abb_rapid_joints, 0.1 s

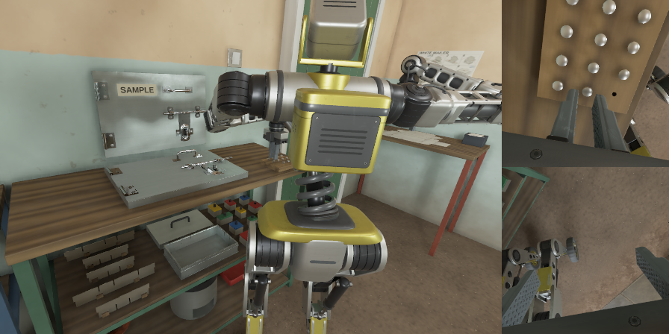R joints 120 89 -96 126 -75 109 -140, 292 -362 255, 0 0 -100, 0 -100 0, 110. L joints 64 18 -71 85 64 -97 9, 469 55 55, 0 0 -100, -78 -62 0, 18. Torso joints 381. Base. Camera -603 198 415, 93 -4 -36, -2 -100 6
T_ROB_R: MoveAbsJ [119.9,89.3,-95.8,126.4,-74.9,109.0,-140.4], vmax, fine, tool0;
T_ROB_R: g_MoveTo 110.0;
T_ROB_L: MoveAbsJ [64.2,18.1,-70.9,84.7,64.4,-97.1,9.3], vmax, fine, tool0;
T_ROB_L: g_MoveTo 18.0;
Set_torso [381.4];
Set_base [0.0,0.0,0.0];

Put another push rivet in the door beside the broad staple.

T_ROB_L: MoveAbsJ [63.8,18.4,-71.0,85.0,64.1,-96.7,9.3], vmax, fine, tool0;
